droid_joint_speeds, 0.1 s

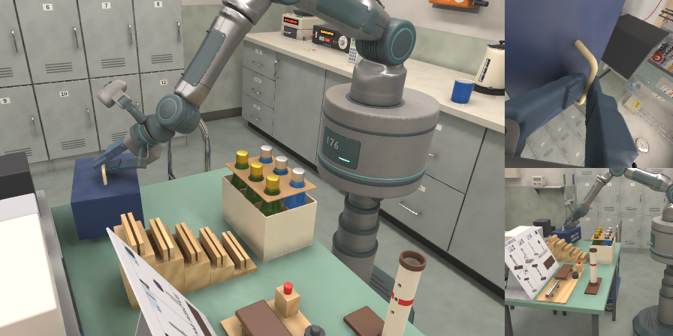R joints 4 61 82 71 -33 32, 812 -179 163, 60 -55 -58, 58 -19 79, 7. Torso joints 240. Base. Camera 1034 752 628, -52 -72 -46, -82 58 3

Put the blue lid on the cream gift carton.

[-0.17, -0.50, 0.62, 0.02, -0.13, 0.14, 1.00, 0.000, 0.000, 0.000, 0.00]
